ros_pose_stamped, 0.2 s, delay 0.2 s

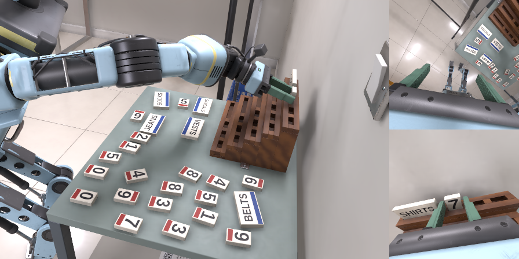R 816 -227 162, 86 -42 -31, -44 -90 0, 43. L 474 154 384, 0 0 -100, 0 -100 0, 110. Base. Camera 356 -959 594, 22 79 -58, 97 -21 8
right_pose: {position: {x: 0.8160, y: -0.2267, z: 0.1620}, orientation: {x: 0.787, y: -0.181, z: 0.574, w: 0.134}}
right_gripper: {position: 0.0428}
left_pose: {position: {x: 0.4744, y: 0.1542, z: 0.3840}, orientation: {x: 1.000, y: 0.001, z: 0.000, w: 0.000}}
left_gripper: {position: 0.1100}
base: {forward: 0.0000, left: 0.0000, turn_left: 0.000}

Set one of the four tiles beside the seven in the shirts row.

right_pose: {position: {x: 0.7741, y: -0.2326, z: 0.1725}, orientation: {x: 0.832, y: -0.200, z: 0.505, w: 0.108}}
left_pose: {position: {x: 0.4744, y: 0.1541, z: 0.3840}, orientation: {x: 1.000, y: 0.001, z: 0.000, w: 0.000}}
base: {forward: 0.0000, left: -0.0002, turn_left: 0.000}
